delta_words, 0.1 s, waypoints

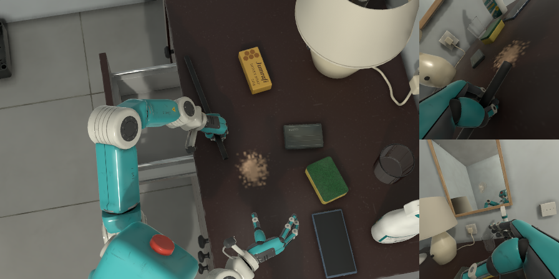R 147 1317 289, 16 28 95, 97 -21 -10, 63, tips 10 -8 81, 14 69 82, 3 70 83, -8 70 80, -19 69 68. L 45 1572 535, 6 99 -13, -99 4 -16, 0, tips 10 -30 80, 14 -35 83, 3 -33 81, -7 -27 79, -18 -43 72. Camera 2364, 2 95 32, 100 -2 0

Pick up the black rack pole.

R right 1 tipaway 0 L up 1 tipaway 0 open 29t500518502i500485500m500483501r499476501l500491500
